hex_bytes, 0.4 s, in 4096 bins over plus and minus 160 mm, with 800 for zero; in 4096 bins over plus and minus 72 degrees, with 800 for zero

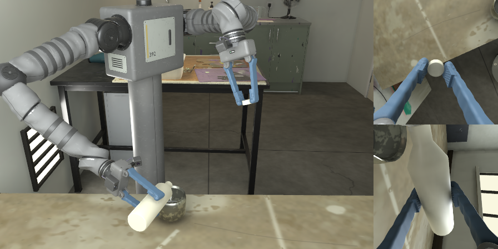R -89 560 742, 78 23 -58, 26 -97 -4, 49. L 174 320 916, 22 93 -31, -71 37 60, 28. Camera 681, 0 40 92, 100 0 0

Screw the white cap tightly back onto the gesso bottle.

800800800800800800A6C800800800800800800DA1
